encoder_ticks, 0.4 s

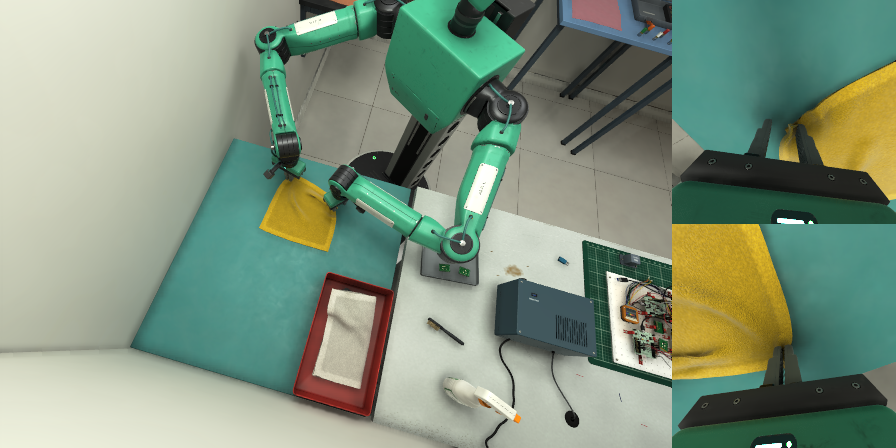R joints 74 28 -89 94 75 -87 43, 587 -103 23, -1 -4 -100, 39 -92 3, 4. L joints 71 33 -88 107 -103 86 160, 508 94 25, -7 -4 -100, 100 -7 -7, 36. Torso joints 631. Base. Camera 878 399 1020, -29 -23 -93, -79 61 10
2891,2371,1039,3114,2903,1056,2539,4,2860,2423,1048,3262,878,3025,3868,36,631,0,0,2048

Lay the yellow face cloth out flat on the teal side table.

2891,2371,1039,3114,2903,1057,2539,4,2893,2412,1068,3257,913,3061,3850,36,631,0,0,2048
